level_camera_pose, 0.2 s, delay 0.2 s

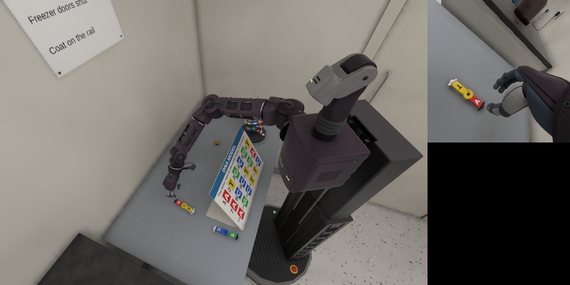R -224 876 449, 1 100 0, -47 1 -89, 30, tips 13 18 104, 20 60 106, 5 61 106, -8 34 55, -18 33 50. Base. Camera 1752, -3 76 65, 100 5 0
R444719362501600500453501411030t500500500i500500500m500500500r500500500l500500500 B500500500

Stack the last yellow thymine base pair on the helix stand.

R444732359500600500448500414030
